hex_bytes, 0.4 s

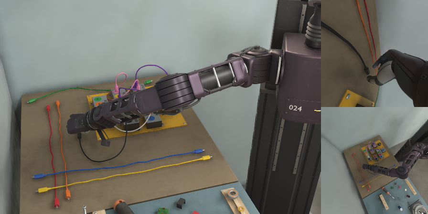R -284 807 1086, -12 73 68, -99 -3 -13, 15, tips 12 20 104, 12 58 105, 5 37 62, -9 34 55, -18 33 50. Base. Camera 829, -1 55 84, 100 1 0

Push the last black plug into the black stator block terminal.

73D801729792656792D05800800800800800800800800800800800800800800800800800800
